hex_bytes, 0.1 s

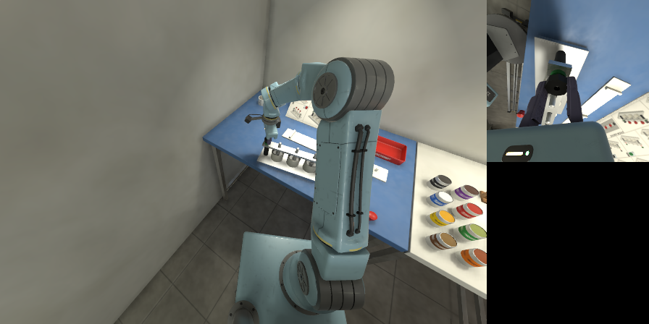R 111 513 546, 1 100 0, -5 0 100, 31. Camera 637, 0 79 61, 100 0 0

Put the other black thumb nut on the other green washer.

7D57F48018087FBAA5FF4
